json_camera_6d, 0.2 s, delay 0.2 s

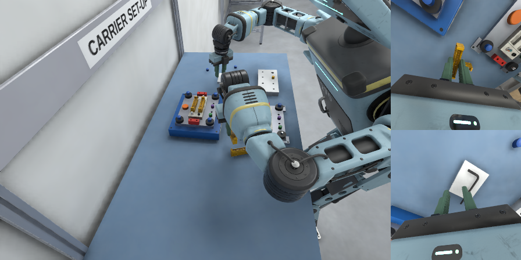R 129 -294 1138, 4 64 77, 87 -41 29, 30. L 134 5 800, 9 70 71, 98 -17 5, 15. Base. Camera 670, -9 -70 -71
{"right": {"position": [0.129, -0.294, 1.138], "rotation": [-0.497, -0.654, 0.571, 0.867, -0.406, 0.290], "gripper": 0.030}, "left": {"position": [0.134, 0.005, 0.800], "rotation": [-0.161, -0.693, 0.702, 0.983, -0.175, 0.053], "gripper": 0.015}, "base": [0.000, 0.000, 0.000]}

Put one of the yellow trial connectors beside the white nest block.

{"right": {"position": [0.087, -0.353, 1.203], "rotation": [-0.494, -0.615, 0.614, 0.867, -0.407, 0.289], "gripper": 0.030}, "left": {"position": [0.203, -0.047, 0.840], "rotation": [0.025, -0.718, 0.695, 0.996, -0.042, -0.080], "gripper": 0.000}, "base": [0.000, 0.000, 0.000]}
